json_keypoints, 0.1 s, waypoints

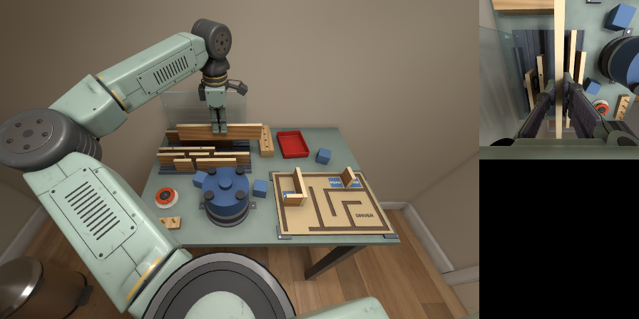R 715 -71 159, 0 0 -100, -98 22 0, 11. Base. Head -14 49. Camera 232 -19 543, 64 -16 -75, -24 -97 0
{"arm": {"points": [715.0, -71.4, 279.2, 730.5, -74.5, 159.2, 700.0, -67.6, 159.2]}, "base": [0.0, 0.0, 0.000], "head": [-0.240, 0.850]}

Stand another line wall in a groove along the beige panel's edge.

{"arm": {"points": [641.3, -207.7, 299.2, 650.6, -209.4, 179.1, 630.9, -205.1, 179.3]}, "base": [0.5, 0.0, 0.000], "head": [-0.228, 0.853]}
